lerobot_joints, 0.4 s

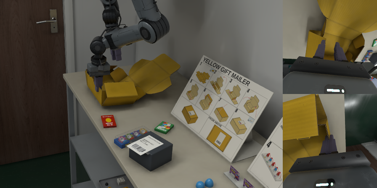R joints 25 16 -112 94 -45 -63 64, 40 -28 79, -2 0 -100, -100 1 2, 2. L joints 24 51 -91 116 -28 -47 -54, 189 138 153, 8 -23 -97, 15 -96 24, 32. Torso joints 745. Base. Camera -462 -1616 863, 37 82 -44, 92 -40 4
{"right_j1.pos": 24.9, "right_j2.pos": 15.7, "right_j3.pos": -111.9, "right_j4.pos": 94.4, "right_j5.pos": -44.6, "right_j6.pos": -63.2, "right_j7.pos": 63.9, "right_grip.pos": 3, "left_j1.pos": 24.4, "left_j2.pos": 51.4, "left_j3.pos": -90.6, "left_j4.pos": 116.5, "left_j5.pos": -28.1, "left_j6.pos": -47.2, "left_j7.pos": -54.0, "left_grip.pos": 34, "t1.pos": 745.1, "forward.pos": 0.0, "left.pos": 0.0, "turn_left.pos": 0.0}

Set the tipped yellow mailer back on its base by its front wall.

{"right_j1.pos": 28.0, "right_j2.pos": 15.1, "right_j3.pos": -110.7, "right_j4.pos": 90.5, "right_j5.pos": -44.9, "right_j6.pos": -57.9, "right_j7.pos": 62.1, "right_grip.pos": 0, "left_j1.pos": 24.9, "left_j2.pos": 44.8, "left_j3.pos": -97.6, "left_j4.pos": 115.7, "left_j5.pos": -17.7, "left_j6.pos": -60.2, "left_j7.pos": -67.1, "left_grip.pos": 34, "t1.pos": 744.8, "forward.pos": -0.1, "left.pos": 0.1, "turn_left.pos": 0.0}
